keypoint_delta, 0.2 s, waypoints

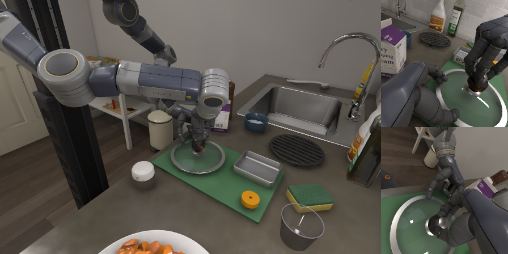R 30 375 555, 0 100 -1, -9 1 100, 18, tips 15 29 124, 24 61 125, 6 63 125, -10 43 56, -22 42 51. L 17 424 628, 16 61 -78, -99 8 -13, 61, tips 19 -10 124, 23 -86 125, 9 -87 125, -10 -41 64, -21 -39 58. Base. Camera 461, 1 52 86, 100 -2 0

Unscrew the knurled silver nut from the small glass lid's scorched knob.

R501500502497500514500500483t499514496i499495498m500494498r500500500l501500500 L501506499492501501501502502t496501500i500500500m497501501r500500499l500500500 B500500500
